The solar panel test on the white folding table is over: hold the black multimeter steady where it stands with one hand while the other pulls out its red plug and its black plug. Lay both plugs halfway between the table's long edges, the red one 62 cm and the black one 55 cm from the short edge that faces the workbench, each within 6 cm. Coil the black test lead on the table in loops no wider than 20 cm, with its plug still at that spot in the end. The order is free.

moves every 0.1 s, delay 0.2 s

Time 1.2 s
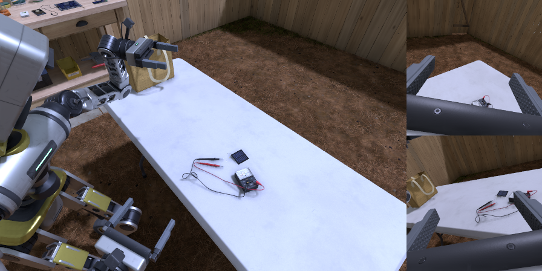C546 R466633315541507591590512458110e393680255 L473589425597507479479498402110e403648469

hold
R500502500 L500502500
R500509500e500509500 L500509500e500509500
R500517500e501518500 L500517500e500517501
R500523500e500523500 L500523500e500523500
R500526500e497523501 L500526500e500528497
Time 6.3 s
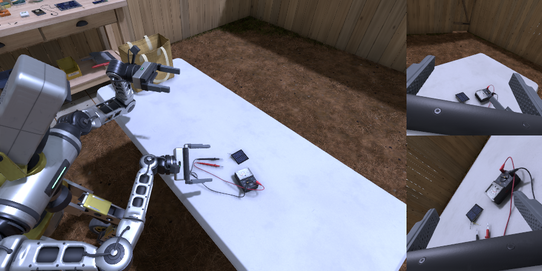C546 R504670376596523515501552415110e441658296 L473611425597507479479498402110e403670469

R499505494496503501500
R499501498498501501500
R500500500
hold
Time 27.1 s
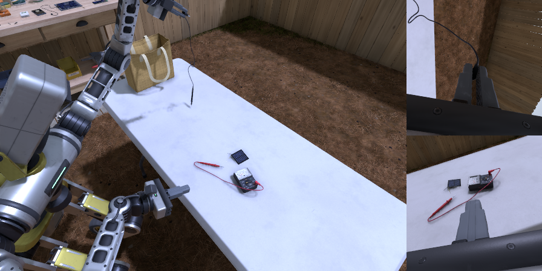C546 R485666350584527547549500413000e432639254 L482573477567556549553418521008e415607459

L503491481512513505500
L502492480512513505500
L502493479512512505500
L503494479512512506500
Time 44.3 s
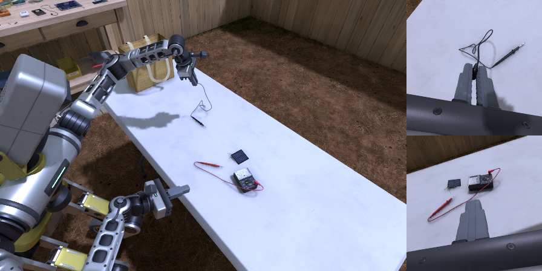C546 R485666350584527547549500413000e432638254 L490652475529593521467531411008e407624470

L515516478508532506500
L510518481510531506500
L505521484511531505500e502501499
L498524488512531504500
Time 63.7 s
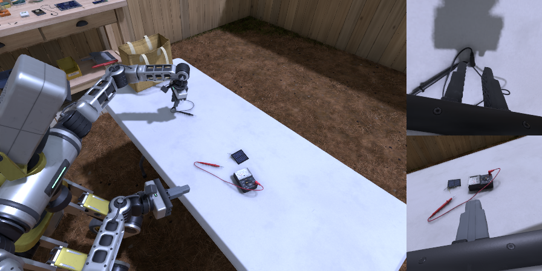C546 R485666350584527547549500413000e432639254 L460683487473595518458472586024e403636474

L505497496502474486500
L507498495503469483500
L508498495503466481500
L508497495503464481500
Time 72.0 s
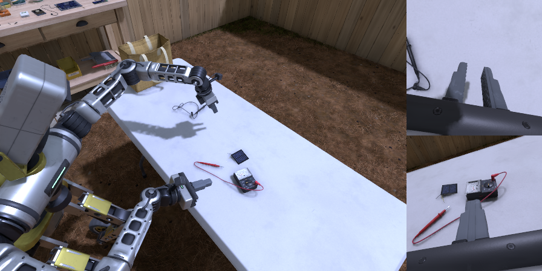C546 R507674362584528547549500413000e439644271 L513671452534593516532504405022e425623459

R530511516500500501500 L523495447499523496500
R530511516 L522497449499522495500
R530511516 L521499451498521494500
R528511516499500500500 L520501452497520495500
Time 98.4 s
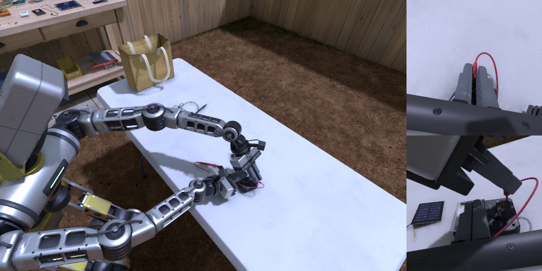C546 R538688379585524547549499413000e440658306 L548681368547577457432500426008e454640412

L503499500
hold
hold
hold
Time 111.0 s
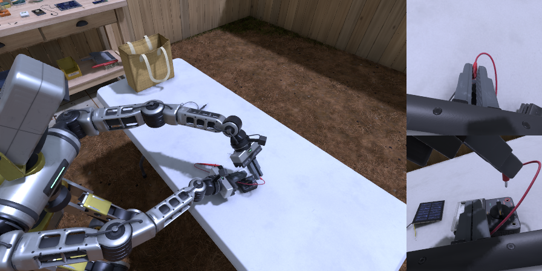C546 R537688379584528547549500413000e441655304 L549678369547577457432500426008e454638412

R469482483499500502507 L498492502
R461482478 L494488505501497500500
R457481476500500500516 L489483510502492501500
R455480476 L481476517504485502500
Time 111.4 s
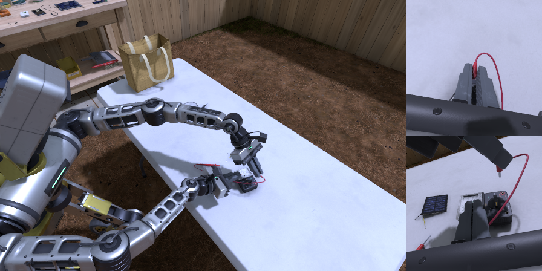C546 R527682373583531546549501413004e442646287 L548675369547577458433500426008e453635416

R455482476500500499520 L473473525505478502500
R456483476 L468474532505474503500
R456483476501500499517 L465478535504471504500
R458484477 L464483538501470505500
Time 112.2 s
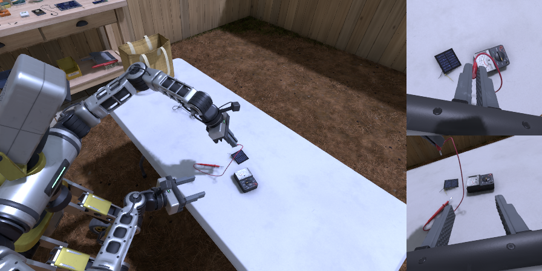C546 R489668352583529547549500413060e433637256 L521656398554584503502502400008e436613442

R496498498 L468506546493470505500
L470511547492470504500
L472515548492471504500
L477519548493473503500
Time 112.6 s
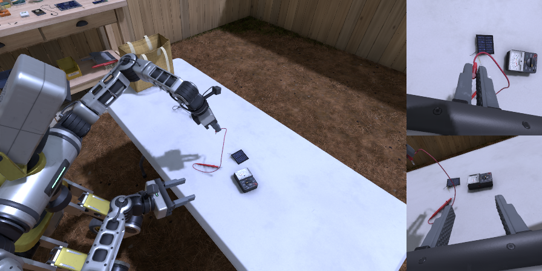C546 R486666350584529547549501413060e432637254 L507658417545588516545492411008e426614454

L481523547494475502500e480514521
L485525545494478501500e481515519
L488527544494480500500e483520518
L491530542495481500500e486525516
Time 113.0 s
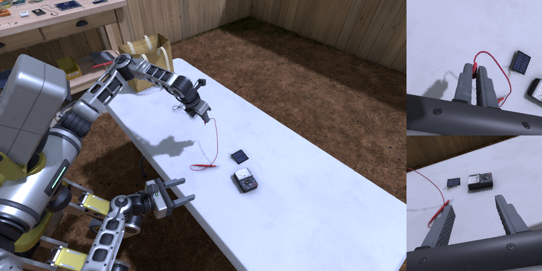C546 R486666350584529547549501413060e432637254 L498667438536591521575486435008e417620464

L492530540495483500500
L493528535496486500500
L495526528497488499500
L497524521498491499500
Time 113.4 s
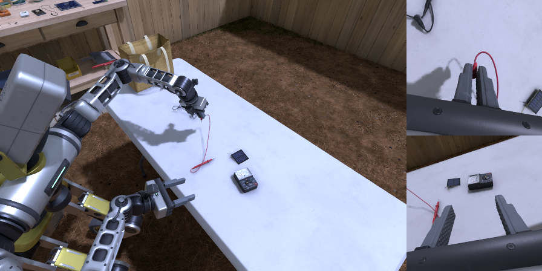C546 R486666350584529547549501413060e432637254 L495680455530593523589481458008e411629470

L497523516498494499500
L498519512499496499500
L499515509499497499500
L499510505
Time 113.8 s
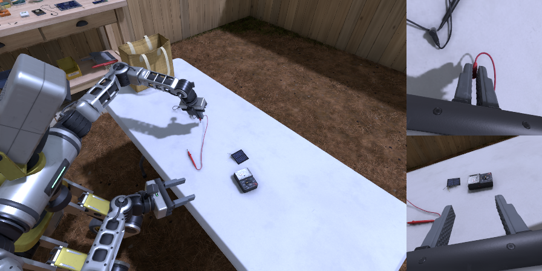C546 R486666350584529547549501413060e432637254 L493690463529593523592479468008e409633471

hold
L500501500
hold
L500502500500500500516
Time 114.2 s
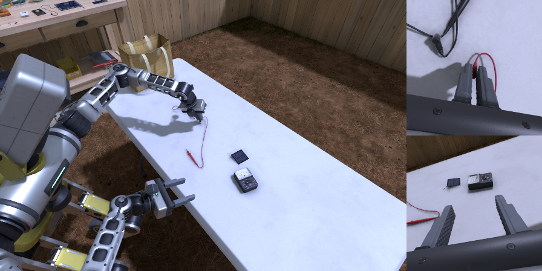C546 R486666350584529547549501413060e432637254 L493692464529593523593478469008e408634472

hold
hold
L500499500
hold
L500495500
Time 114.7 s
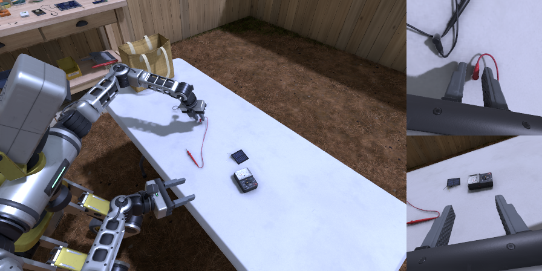C546 R486666350584529547549501413060e432637254 L493693464529593523593478470024e408634472

L499487499
L496477498500500500503
L493468497500500500511
L487462498
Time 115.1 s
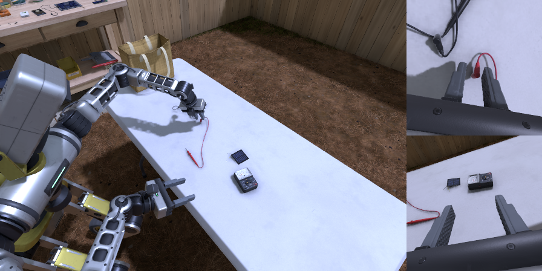C546 R486666350584529547549501413060e432637254 L492687464530593523593478469027e407634472

L480459500500500501512
L474458501
L471458502500500500509
L471459502
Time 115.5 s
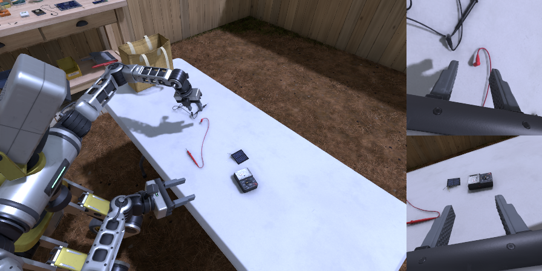C546 R486666350584529547549501413060e432637254 L484669463529593523593478469047e402634474

L473461502500500501504
L478468501
L485478501
L492489501
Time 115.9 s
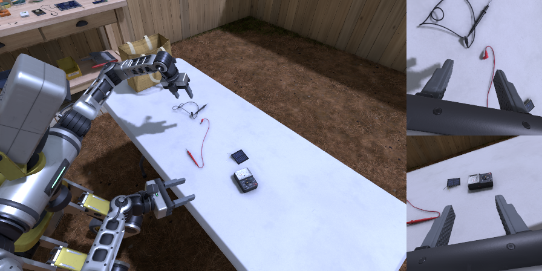C546 R486666350584529547549501413060e432637254 L473653464529593523593478469060e397635475

L497496500
hold
hold
hold
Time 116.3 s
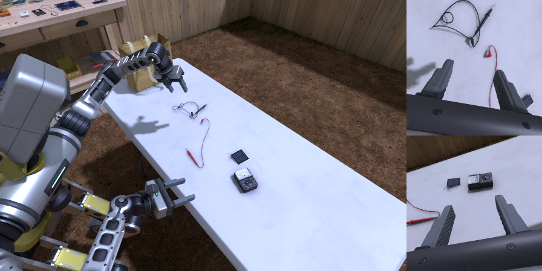C546 R486666350584529547549501413060e432637254 L471650464529593523593479469060e397634475

hold
hold
hold
hold
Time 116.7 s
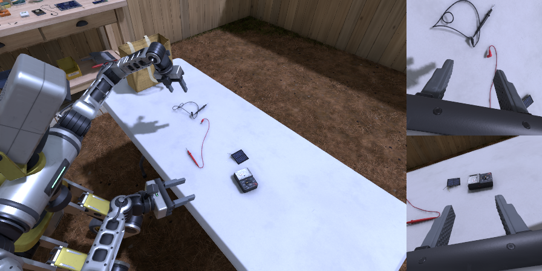C546 R486666350584529547549501413060e432637254 L471650464529593523593479469060e397634475

hold
hold
hold
hold
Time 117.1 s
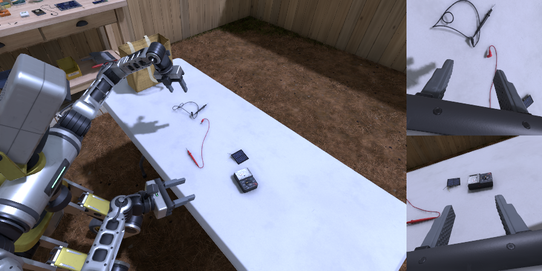C546 R486666350584529547549501413060e432637254 L471650464529593523593479469060e397634475

hold
hold
hold
hold
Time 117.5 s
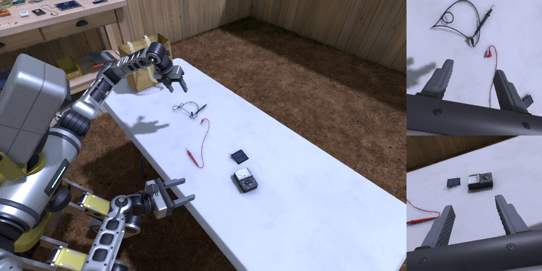C546 R486666350584529547549501413060e432637254 L471650464529593523593479469060e397634475

hold
hold
hold
hold
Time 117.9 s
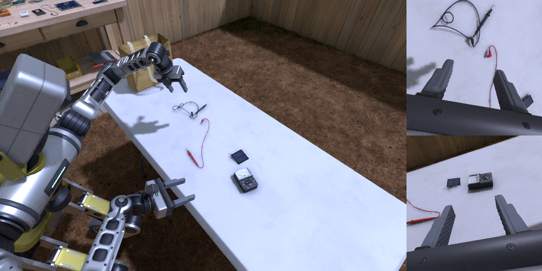C546 R486666350584529547549501413060e432637254 L471650464529593523593479469060e397634475

done
